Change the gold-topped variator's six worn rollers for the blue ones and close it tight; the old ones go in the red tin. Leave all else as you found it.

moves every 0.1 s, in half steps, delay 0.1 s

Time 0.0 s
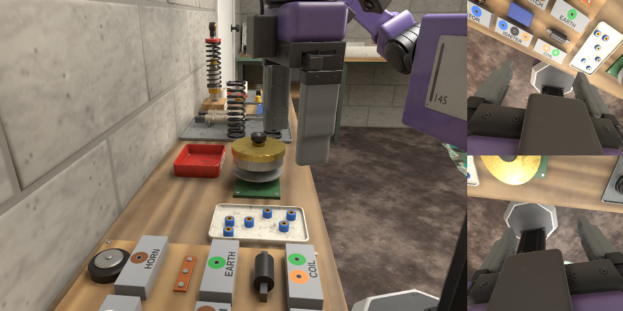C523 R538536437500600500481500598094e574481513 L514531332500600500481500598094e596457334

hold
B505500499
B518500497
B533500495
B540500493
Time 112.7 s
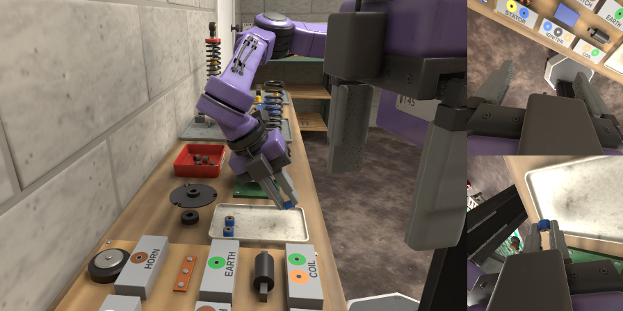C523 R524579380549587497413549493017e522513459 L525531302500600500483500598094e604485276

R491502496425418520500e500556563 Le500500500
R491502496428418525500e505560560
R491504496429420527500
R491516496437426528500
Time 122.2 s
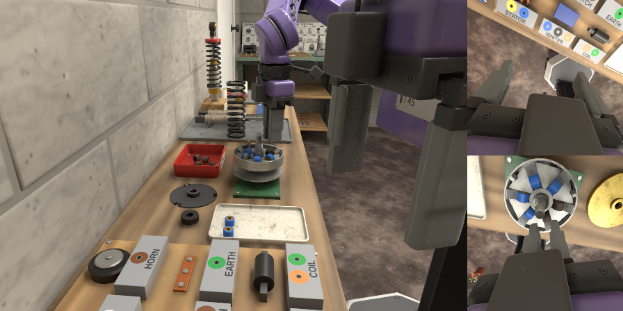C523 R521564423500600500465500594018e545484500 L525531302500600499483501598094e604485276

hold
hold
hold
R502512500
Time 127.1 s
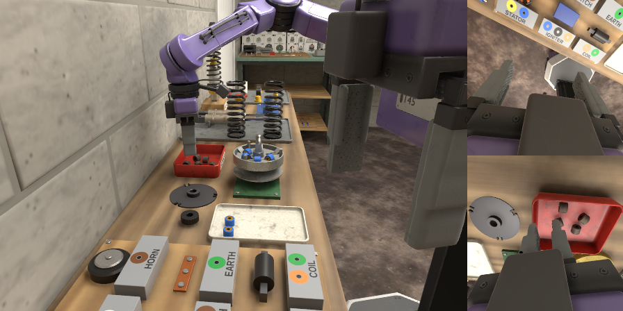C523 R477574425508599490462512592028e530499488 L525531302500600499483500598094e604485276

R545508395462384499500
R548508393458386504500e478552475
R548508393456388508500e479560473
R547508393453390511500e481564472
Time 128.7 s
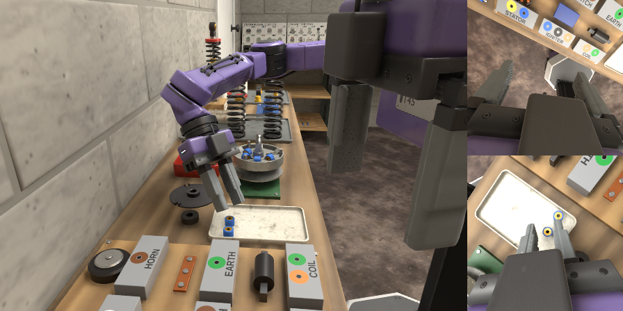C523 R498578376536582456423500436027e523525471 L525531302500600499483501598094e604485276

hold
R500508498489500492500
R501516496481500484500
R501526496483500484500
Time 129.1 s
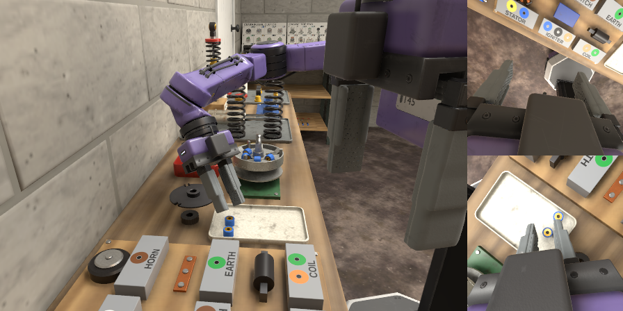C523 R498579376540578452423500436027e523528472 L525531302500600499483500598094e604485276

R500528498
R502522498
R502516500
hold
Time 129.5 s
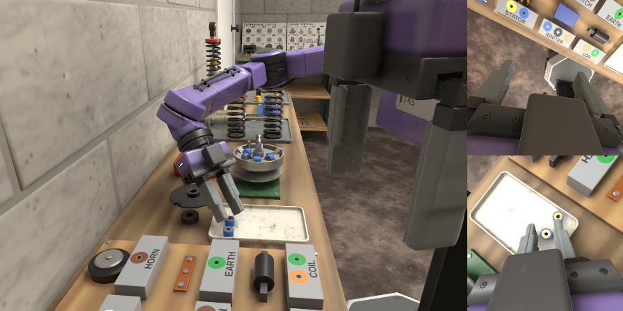C523 R498583376543574449423500436027e524531471 L525531302500600499483500598094e604485276

hold
hold
R500500500500500500483
hold
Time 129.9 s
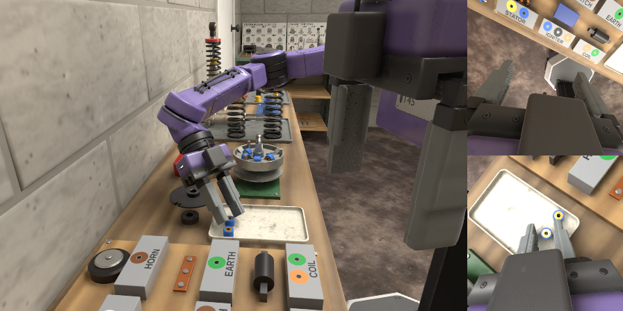C523 R498584376543574449423500436026e524532471 L525531302500600499483501598094e604485276

hold
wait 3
R500496500
R500480500504500503500
R502462502512500511500e496474501
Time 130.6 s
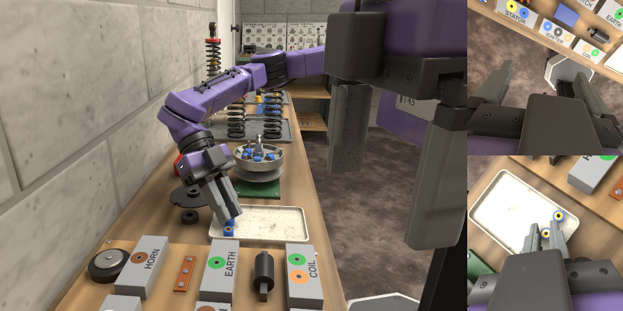C523 R498582376542575449423500436017e524531471 L525531302500600499483501598094e604485276

R507464507535500529500
R512476511560500548500
R514492513576500562500
R511500514582500569500e499386412
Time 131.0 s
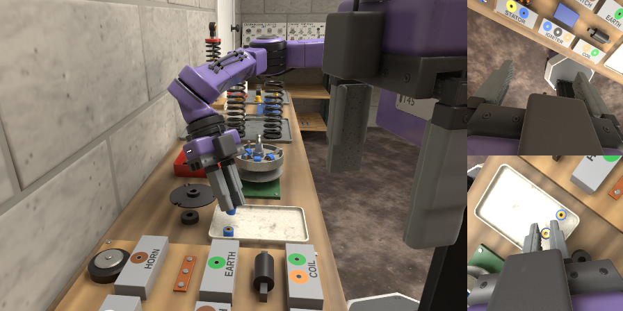C523 R500579377523594473423500436017e522518468 L525531302500600499483501598094e604485276

R511504516584500570500e510398388
R511508518584500570500e522416366
R509518516574500561500
R508530512559500550500
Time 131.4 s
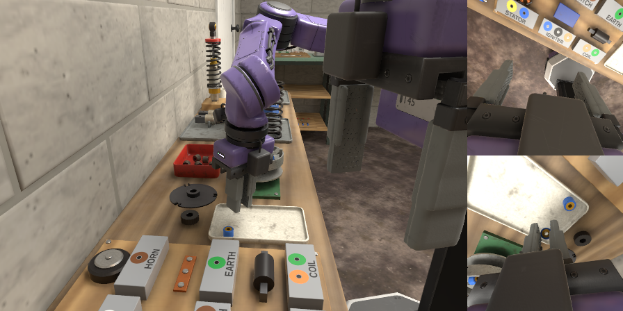C523 R502581380480595525423500436017e525502447 L525531302500600499483501598094e604485276

R505532507537500532500
R501528504
R500518502
hold
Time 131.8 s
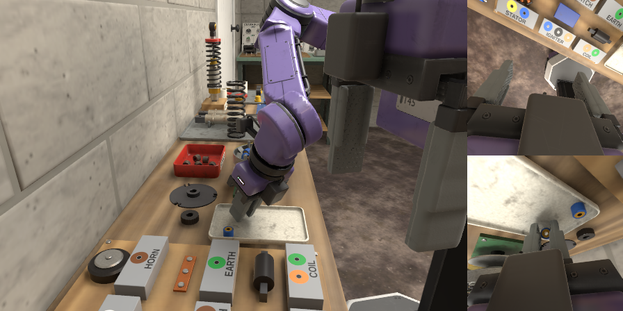C523 R502585381470588536423500436017e528502437 L525531302500600499483501598094e604485276

R502504500500500500500
R502500498500500500510
hold
R500500500
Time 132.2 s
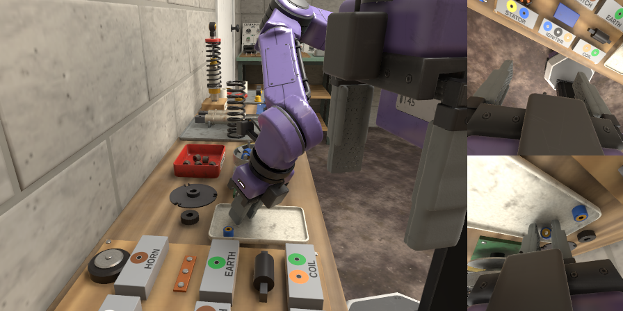C523 R503585381470588536423500436027e528502437 L525531302500600499483500598094e604485276

hold
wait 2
R500496500500502500500
R500476500494510501500
R500458502485524503500e500474520
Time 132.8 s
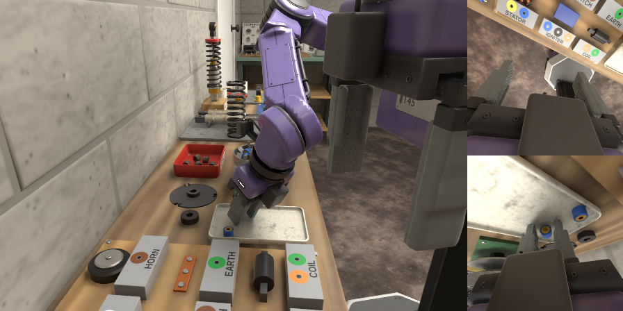C523 R502585381471589536422499438027e528501437 L525531302500600499483500598094e604485276

R499458504470554508500e497470534
R501474504457582510500
R499488504451602509500
R499496504450610504500e497478548
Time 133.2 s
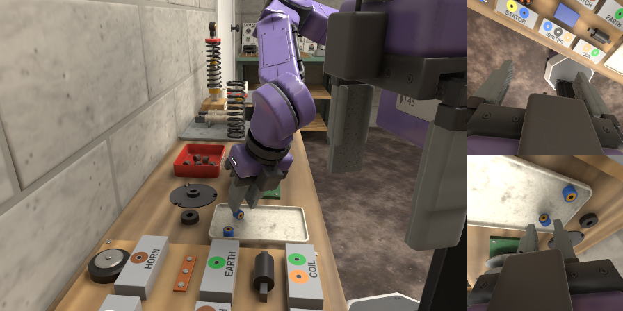C523 R502579381479594526404485476027e528496443 L525531302500600499483501598094e604485276

R497498504453614501500
R499500504456616495500e496488550
R499500506463610493500
R499500504467602490500
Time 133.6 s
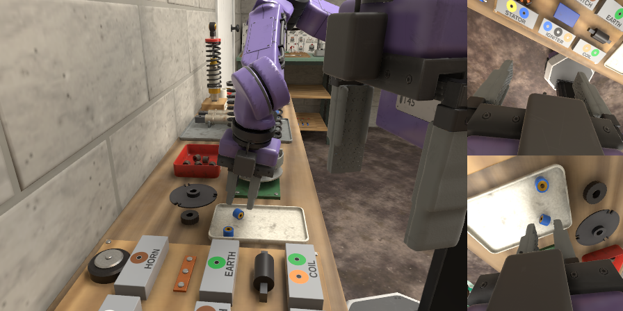C523 R502579382491599512408487538027e527493451 L525531302500600499483500598094e604485276

R499498504478578489500e498494530
R500498502485554491500
R500500500493528495500
R500500500496512497500
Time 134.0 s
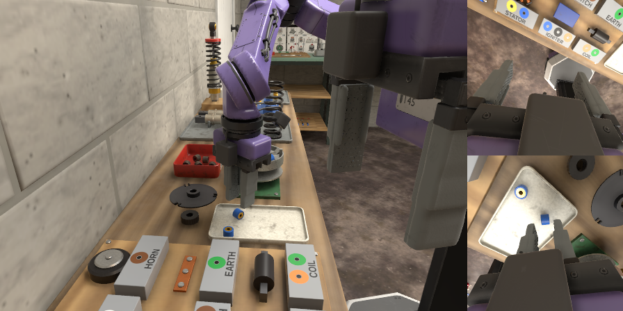C523 R502579382499600501435499576027e527492456 L525531302500600499483501598094e604485276

R500500500
hold
hold
R500512502500502500500
R500522502500504500500
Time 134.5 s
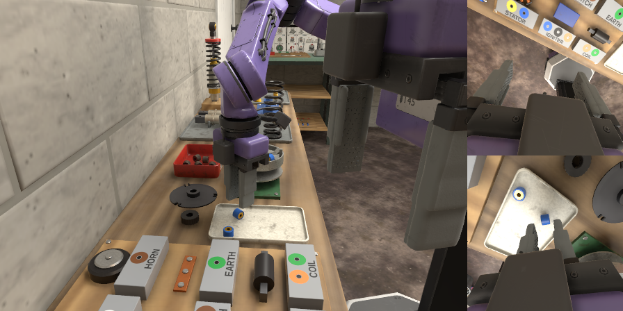C523 R502579382500600500437500577027e527492456 L525531302500600499483501598094e604485276

R500528502500504500500
R500524500
R500518500
R500512500
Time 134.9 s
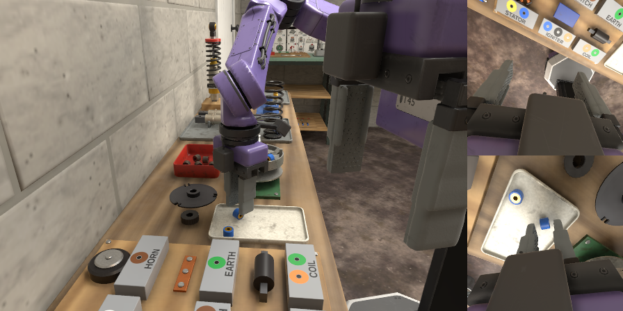C523 R502584383500600500438500578027e526494455 L525531302500600499483501598094e604485276

hold
hold
hold
R500500500500500500482
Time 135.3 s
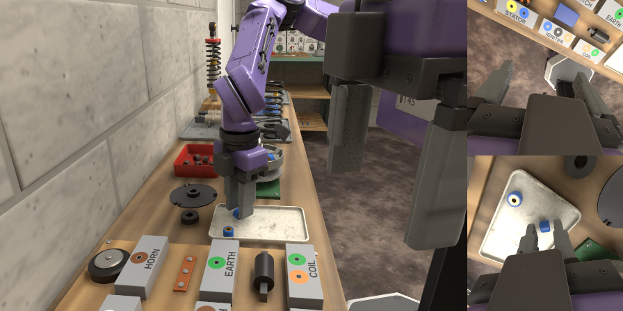C523 R502584383500600500438500578027e526494455 L525531302500600499483501598094e604485276

hold
hold
hold
R500496500
R502476502500502500496
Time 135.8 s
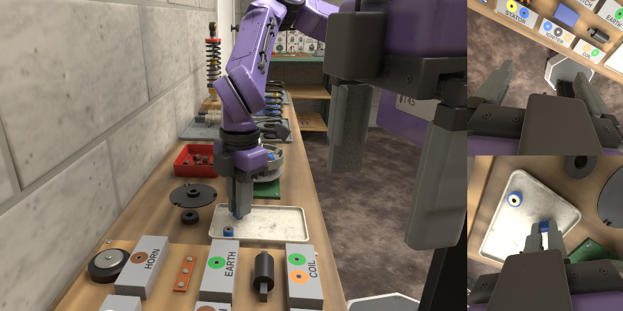C523 R502584383500600500438500578013e526494455 L525531302500600499483501598094e604485276

R505452507498502500504e508478520
R514428531496506497500e514462552
R527416558493510496500e524450584
R538414585491516494500e535446613
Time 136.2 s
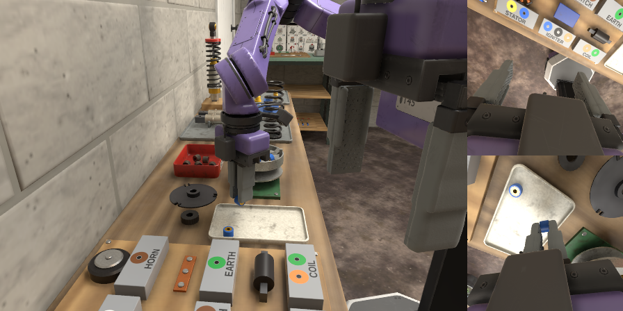C523 R504574387501600498440502580013e529488462 L525531302500600500483500598094e604485276

R548418599489520494500e546454629
R551422606489520492500
R552424608489520492500
R552424610490520490500
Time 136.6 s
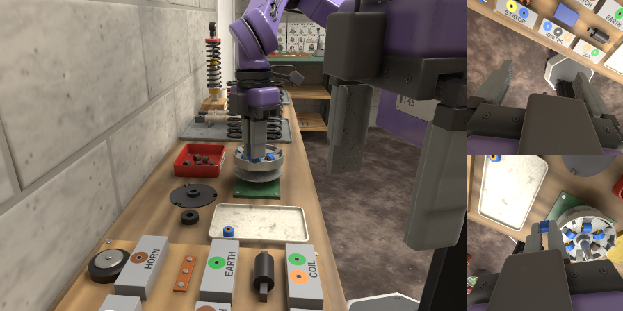C523 R512560404503599490450510586013e538481485 L525531302500600500483500598094e604485276

R552434608490520490500e578506632
R545480594490518490500
R536532576493514493500
R521570547497510495500
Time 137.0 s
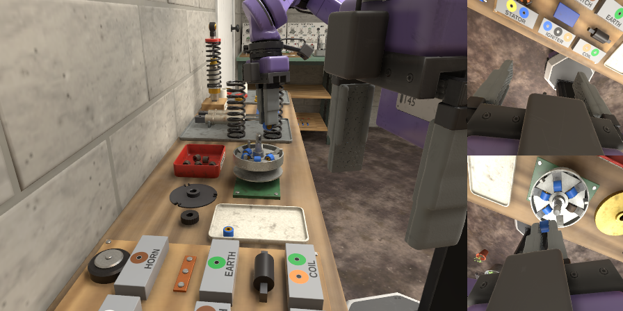C523 R520555421506598483461518590013e549484505 L525531302500600499483500598094e604485276

R512580521
R505566505
R502546500500500500500
hold
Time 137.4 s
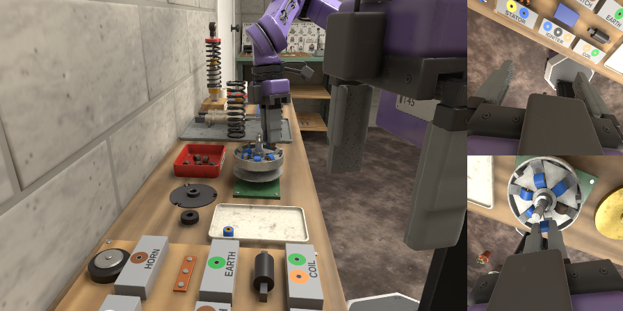C523 R521566423507598483463519591013e548488507 L525531302500600500483500598094e604485276

R500510502
R500502500e497508504
hold
hold
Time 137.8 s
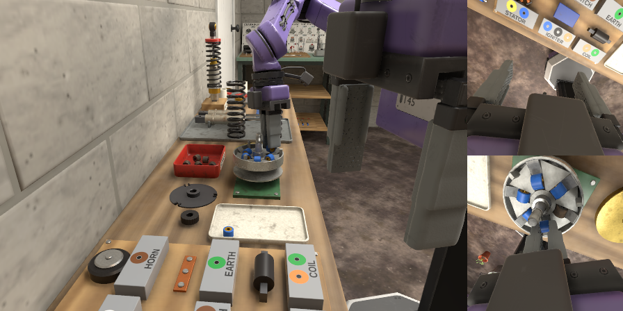C523 R521568423507598483463519591013e548489507 L525531302500600499483501598094e604485276

hold
R500504500
R500508500
R500508502
R499506504
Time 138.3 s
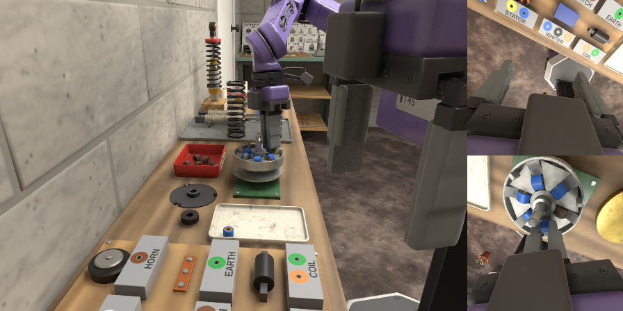C523 R521569423507598483463519591013e547490507 L525531302500600499483501598094e604485276

R499504504
R499504504
R498504502509500504500
R498504498519500508500
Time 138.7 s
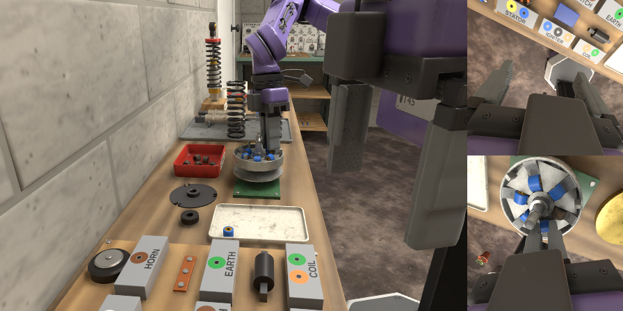C523 R521569424507598483463519591013e547490507 L525531302500600499483501598094e604485276

R499504496526500511500
R501504494528500512500
hold
R500500498509500504500
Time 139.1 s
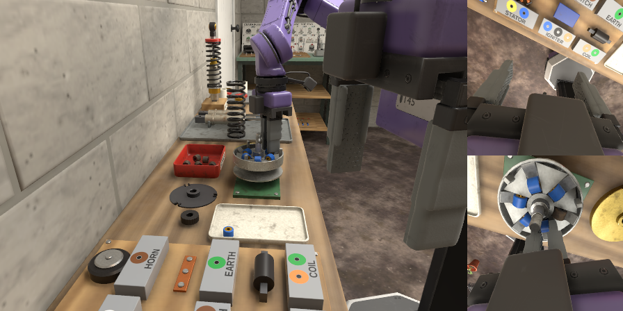C523 R521570423501600498462502593013e544482498 L525531302500600499483501598094e604485276

hold
hold
hold
R500500500500500500510
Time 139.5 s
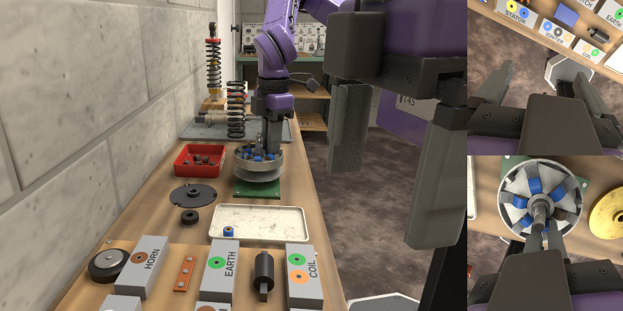C523 R521570423500600500462500593013e544482497 L525531302500600499483501598094e604485276

R500500500500500500505
hold
R500498502500498500500
R500482502500490500500
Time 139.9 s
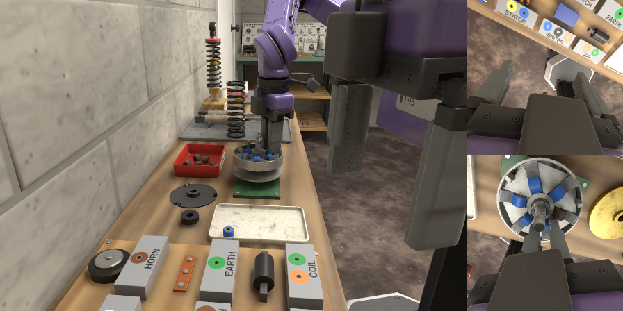C523 R521570423500600500462500592018e544482497 L525531302500600499483501598094e604485276

R497466506500476500500e509504514
R490466510500446500500e508516524
R483478515500418500500e501532527
R478492518500398500500e495540526
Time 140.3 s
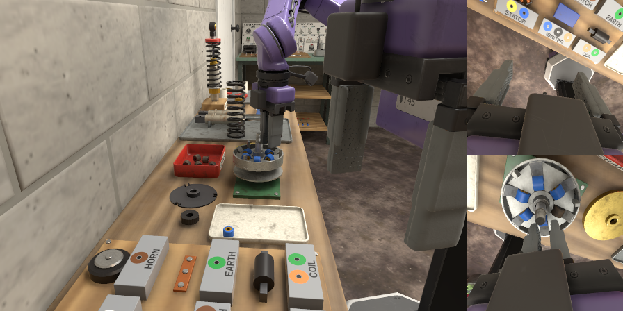C523 R520565424500600500445500583018e545484500 L525531302500600500483500598094e604485276

R476500520500392500500e493544525
R478502518500400500500e495538524
R482502517500416500500e497532518
R487500512502440502500e498522512
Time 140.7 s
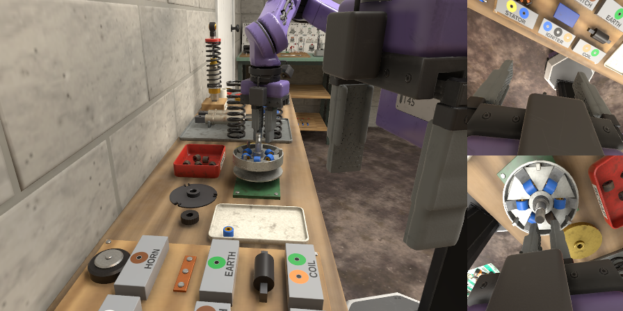C523 R516565428501600500407501536018e544491505 L525531302500600499483501598094e604485276

R493500507502460502500e499512506
hold
R500500502500492500500
hold
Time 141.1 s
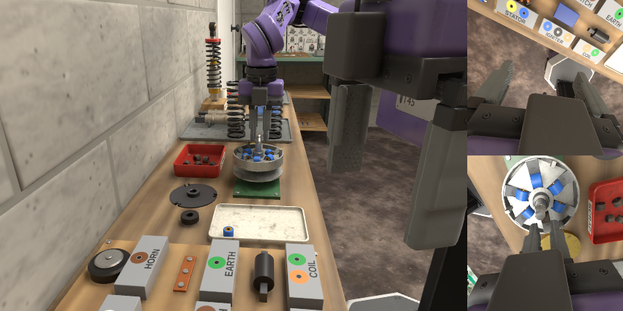C523 R515565429500600500401500514018e544492505 L525531302500600499483501598094e604485276

hold
hold
R500512500
R498522498
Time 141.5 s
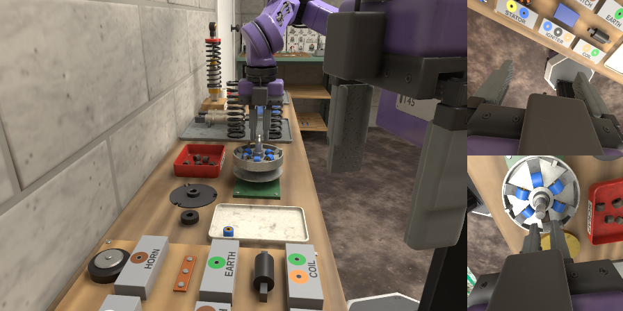C523 R515566429500600500401500514018e544493506 L525531302500600499483501598094e604485276

R500528498500498500500
R500524498
R498518498
R498510498
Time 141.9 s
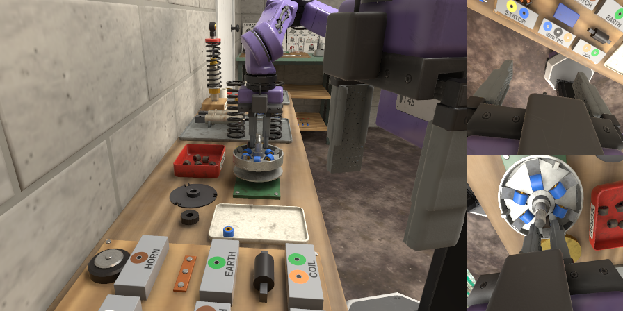C523 R515570429500600500401500513018e543494505 L525531302500600499483501598094e604485276

R498506498
hold
hold
R500500500500500500490
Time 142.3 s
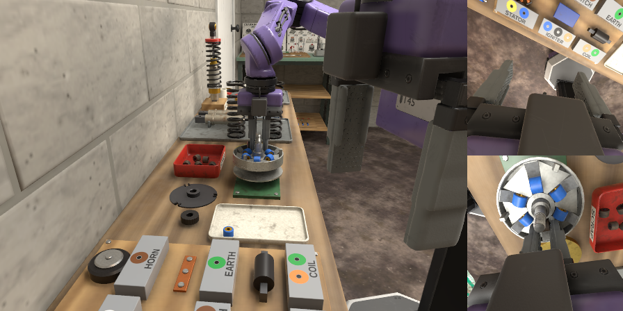C523 R514571428500600500401500513018e542494504 L525531302500600499483501598094e604485276

hold
hold
hold
R500496500
R500476500500500500504
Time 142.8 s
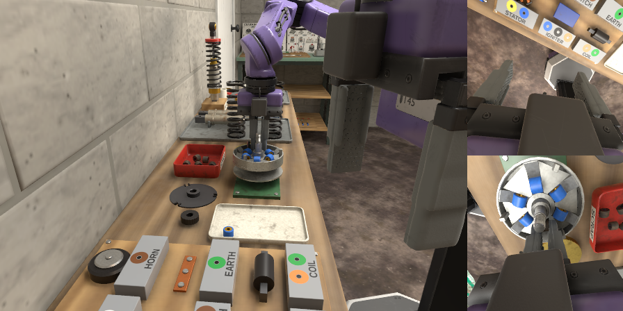C523 R514571428500600500401500513013e542494504 L525531302500600499483501598094e604485276

R497454504
R478438518
R456440536e520496520
R430474557e513518525
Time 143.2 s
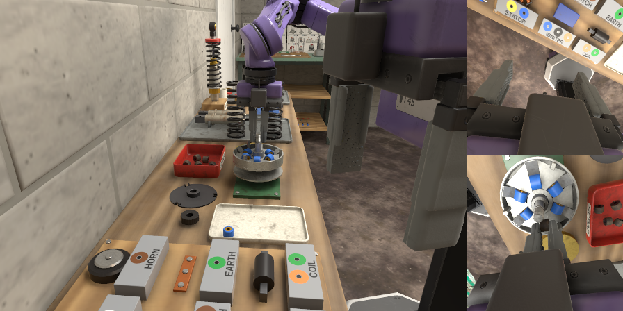C523 R512563430500600500401500513013e545492506 L525531302500600499483500598094e604485276

R414516573
R405546581500498500500
R402558583
R403562581
